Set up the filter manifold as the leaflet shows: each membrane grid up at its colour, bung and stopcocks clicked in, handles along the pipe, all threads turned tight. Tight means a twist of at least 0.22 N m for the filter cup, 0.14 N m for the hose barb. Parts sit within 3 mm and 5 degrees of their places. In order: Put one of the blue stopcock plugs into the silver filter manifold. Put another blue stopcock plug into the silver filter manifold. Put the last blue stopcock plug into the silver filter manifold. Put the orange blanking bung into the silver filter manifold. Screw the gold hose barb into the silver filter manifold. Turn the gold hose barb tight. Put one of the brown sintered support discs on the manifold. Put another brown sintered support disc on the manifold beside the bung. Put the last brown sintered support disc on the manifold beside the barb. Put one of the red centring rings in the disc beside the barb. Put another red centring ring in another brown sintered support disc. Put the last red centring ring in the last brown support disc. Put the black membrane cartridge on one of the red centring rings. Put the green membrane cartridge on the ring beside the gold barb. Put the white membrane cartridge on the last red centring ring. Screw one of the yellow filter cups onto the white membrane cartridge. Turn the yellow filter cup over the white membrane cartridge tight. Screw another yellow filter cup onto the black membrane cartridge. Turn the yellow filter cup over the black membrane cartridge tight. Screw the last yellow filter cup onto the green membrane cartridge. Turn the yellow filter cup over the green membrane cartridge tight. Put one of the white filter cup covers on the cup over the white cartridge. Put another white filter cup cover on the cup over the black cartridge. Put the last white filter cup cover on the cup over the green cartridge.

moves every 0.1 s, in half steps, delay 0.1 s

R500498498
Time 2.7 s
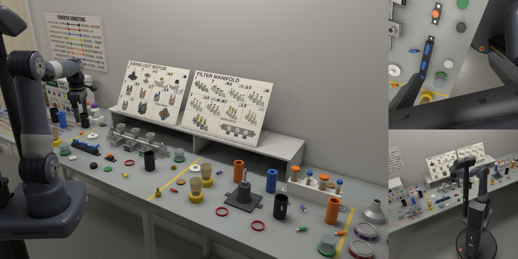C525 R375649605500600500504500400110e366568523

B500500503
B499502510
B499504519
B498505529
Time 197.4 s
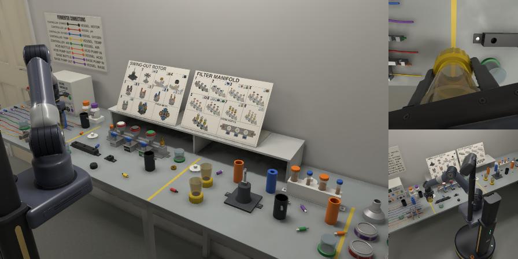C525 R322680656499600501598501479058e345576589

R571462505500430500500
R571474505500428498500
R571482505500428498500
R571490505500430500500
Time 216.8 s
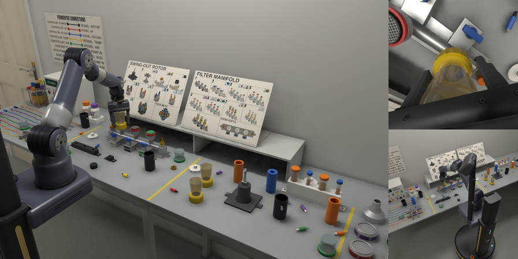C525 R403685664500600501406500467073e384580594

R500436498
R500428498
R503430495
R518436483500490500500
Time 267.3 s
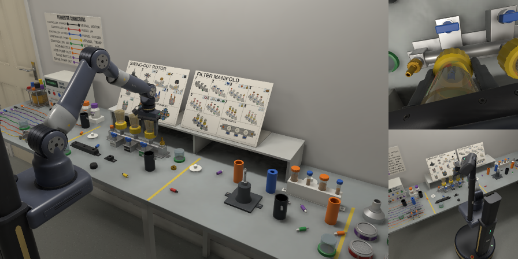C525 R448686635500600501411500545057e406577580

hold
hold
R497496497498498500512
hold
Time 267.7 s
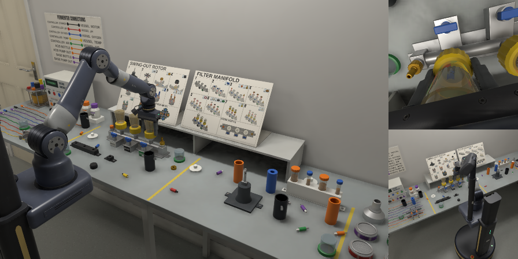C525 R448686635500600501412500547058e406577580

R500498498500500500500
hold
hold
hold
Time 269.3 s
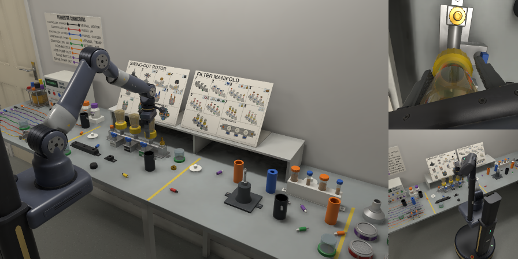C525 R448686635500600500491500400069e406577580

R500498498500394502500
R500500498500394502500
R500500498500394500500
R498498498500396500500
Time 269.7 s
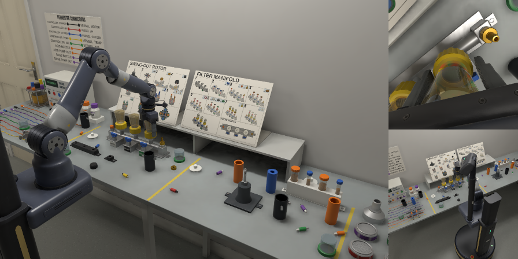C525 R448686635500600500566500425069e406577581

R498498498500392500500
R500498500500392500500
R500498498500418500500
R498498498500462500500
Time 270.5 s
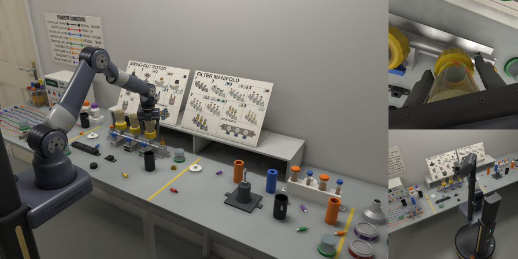C525 R448686635500600500600500504067e405577581

hold
hold
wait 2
R498500498500526500490
R498500498500568500500
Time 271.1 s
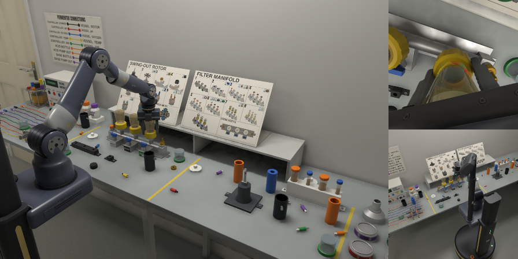C525 R448686635500600500600500504058e406577581

R498500498500596500500
R498500498500604500500
R498500498500604500500
R498500498500606500500
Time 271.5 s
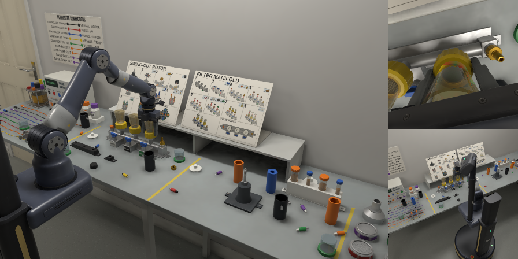C525 R448686635500600500583500444058e406577581

R498500498500604498500
R498500498500606498500
R498498498500606498500
R498498498500606500500
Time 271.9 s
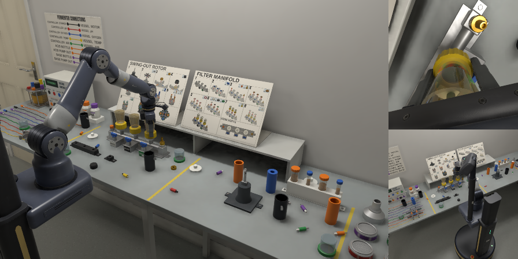C525 R448686635500600500517500401058e406577581

R498498498500606500500
R498498498500606500500
R498498498500606500500
R498498498500606500500
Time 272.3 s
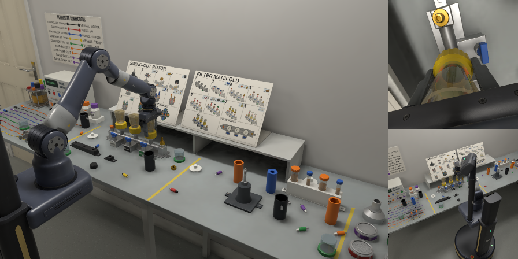C525 R448686635500600501441500420058e406577581

R498498498498606500500
R498498498498606500500
R498498498500580500500
R498498498500540500500
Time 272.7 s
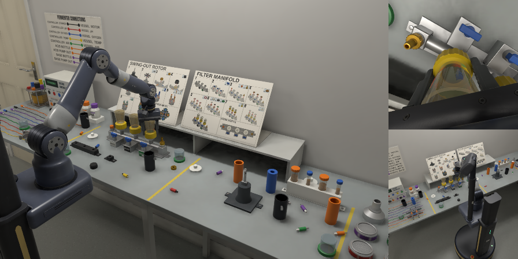C525 R448686635500600501401500487058e406577581

hold
hold
R498498498500506500515
hold
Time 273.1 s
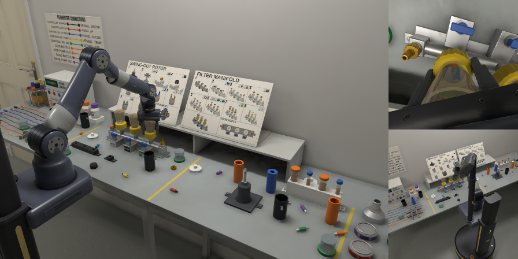C525 R448686635500600501400500502058e406577581

hold
hold
hold
hold
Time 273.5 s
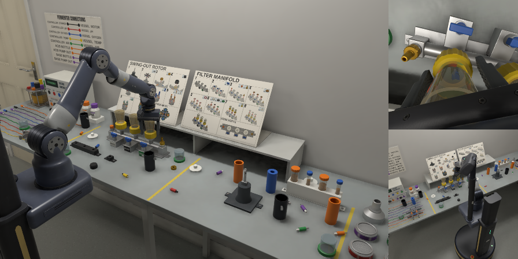C525 R448686635500600501400500505073e406577581

R498486498
R498472498
R500452498
R500438498
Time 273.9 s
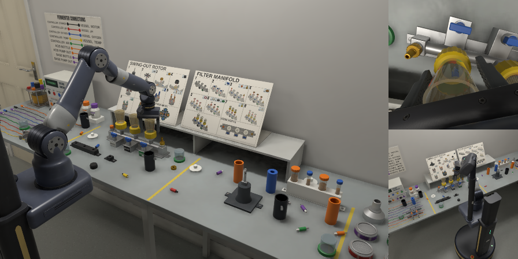C525 R448682635500600501400500505073e405576580

R500432498
R498434500500498500500
R487434505500490500500
R471442512500476500500
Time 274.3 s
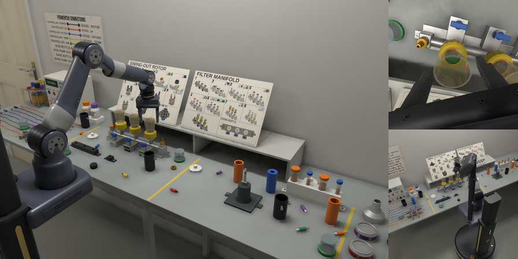C525 R448668635500600501400500503073e402571575

R446458521498456500500
R426476531498438500467
R419486536500432500500
R416490537500430502500
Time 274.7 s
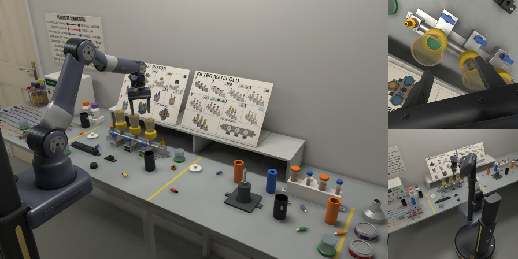C525 R435660641501600500406501466066e395568574

R416492537500430502500
R417496535502430500500
R414496537502428500500
R416496537500430502500
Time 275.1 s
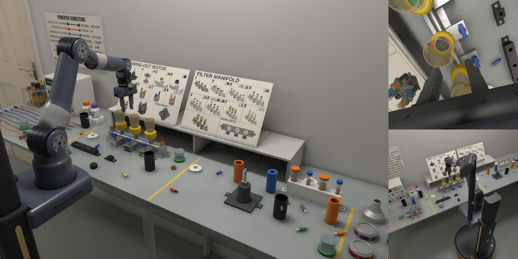C525 R416659650500600501437501422040e387567577

R419498536500432502500
R419500536500430500500
R416504537500428500500
R416508537500430502500
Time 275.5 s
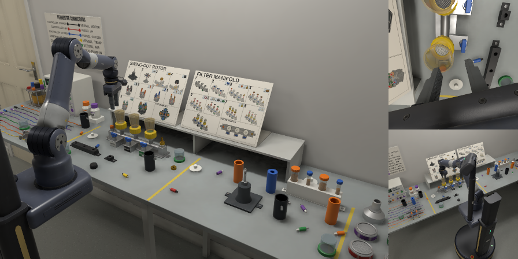C525 R397658659501600500486500401040e380568581

R419514536502432502500
R419522536502432502500
R419532536500430500500
R421542534500432500500
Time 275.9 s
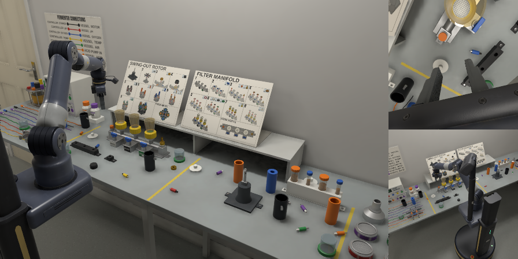C525 R379663668500600500539500408040e372572588

R426556531500438500500
R434570529502444502500
R450582522502456502500
R464588515502468500500
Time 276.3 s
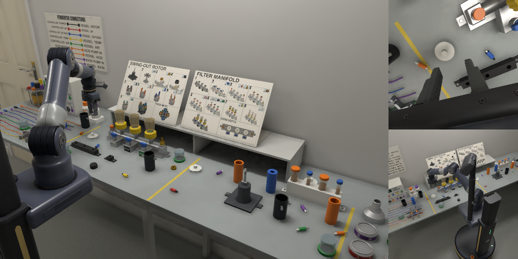C525 R363677675500600500576500435040e365580597

R476586509500480500500
R485578503500488500500
R494556501502494500500
R500534498
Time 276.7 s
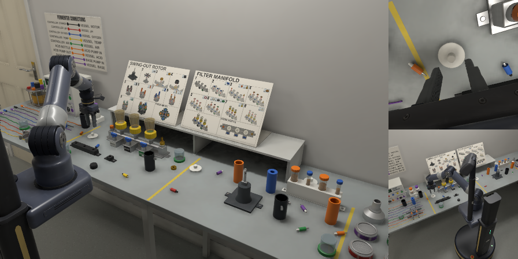C525 R358695677500600499584500446040e362590605

R502514498
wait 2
R501498496
R499500496
R498508498
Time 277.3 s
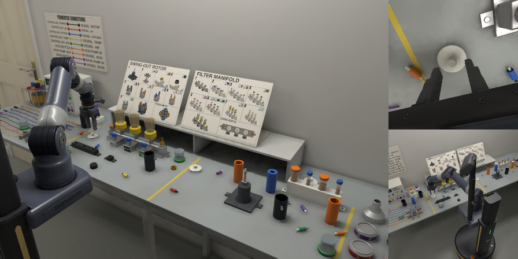C525 R358699677500600500584500446040e362593606

R497518497
R497532497
R497540497
R498534498
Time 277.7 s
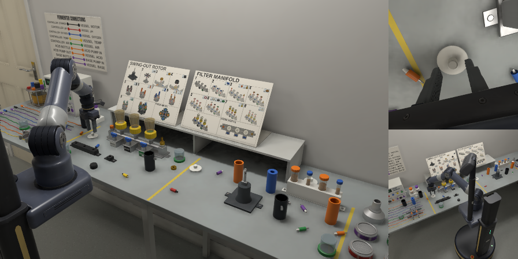C525 R357703677500600500584500446040e361595608

R500520498
R500508498
hold
hold
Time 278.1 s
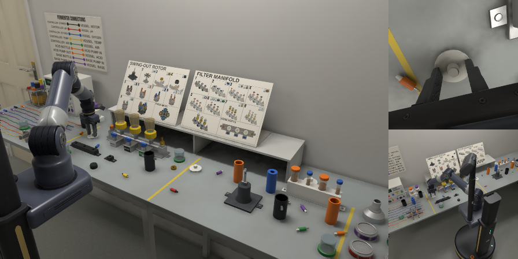C525 R357709677500600500584500446040e361598610

R501498496500500500469
hold
hold
hold
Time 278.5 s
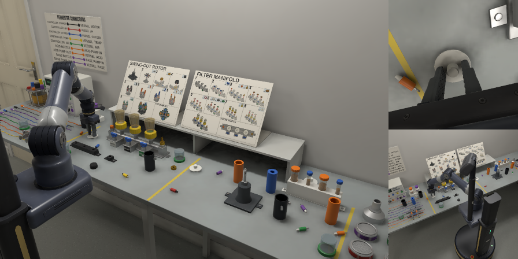C525 R357709677500600500584500446024e361598610

hold
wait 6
R502496498
hold
hold
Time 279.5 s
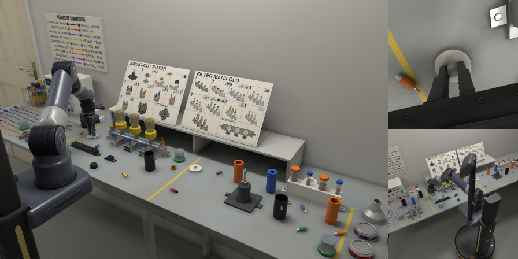C525 R357709677500600500584500446016e361598610

hold
R501486496
R501472496
R500448498
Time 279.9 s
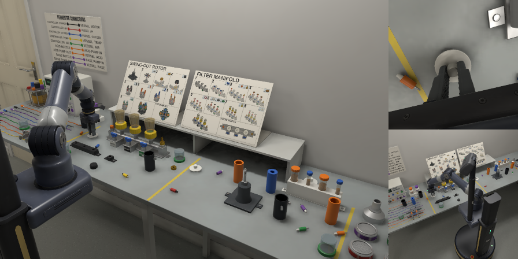C525 R357707677500600500584500446016e361597609

R502428498
R505412497
R510404494
R514400493
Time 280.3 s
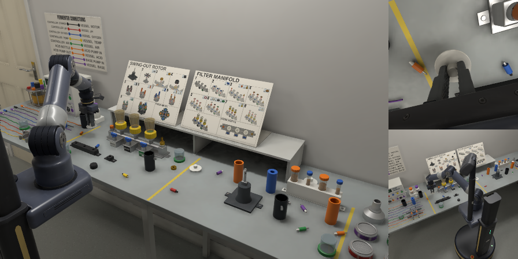C525 R358690677500600500584500446016e362590604

R520402494
R526402491
R535406487
R551416482
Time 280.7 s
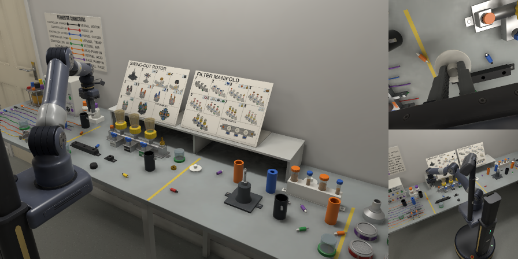C525 R363669675500600500584500446016e364580597

R566428479
R579452476
R590472472
R597488470
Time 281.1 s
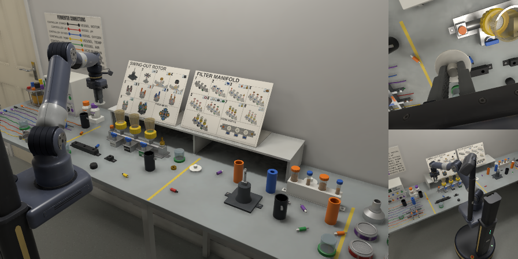C525 R378656671500600500584500446016e370574590

R595500469
R586504473500500500500
R577508476
R553510483
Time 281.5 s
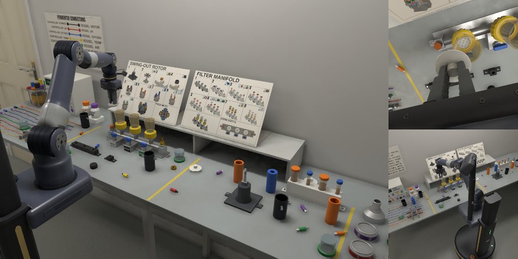C525 R398656665499600500584501446016e379571586

R529510490
R511506494
hold
hold
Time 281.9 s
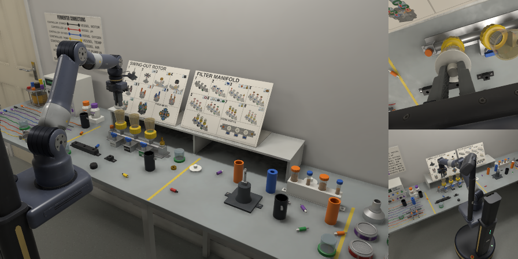C525 R404658663500600500584500446016e382572586

hold
R499506496
R497514495
R497516495
R499516496
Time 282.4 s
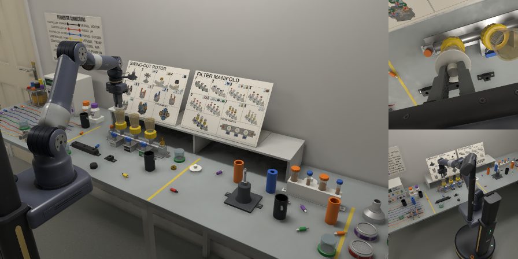C525 R403660663500600500584500446016e382572586

R501516496
R501516496
R501514496
R500510498
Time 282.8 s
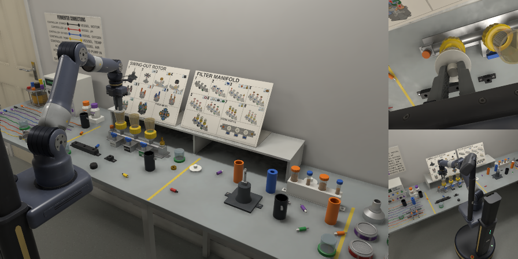C525 R403664663500600500584500446016e382573587

R500504498
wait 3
R500498498502500500515
hold
hold
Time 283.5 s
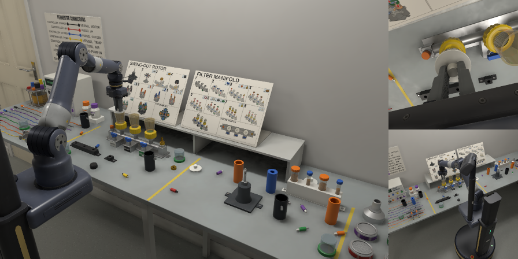C525 R403665663500600501584500446016e382573587

hold
hold
hold
hold
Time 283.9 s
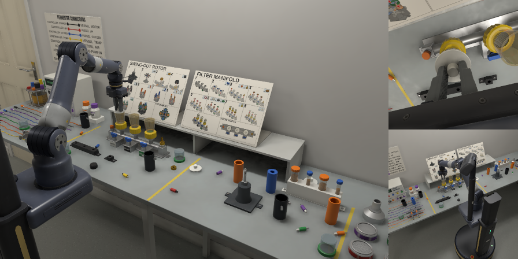C525 R403665663500600501584501446025e382573587

hold
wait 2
R499486496
R503472495
R522460482
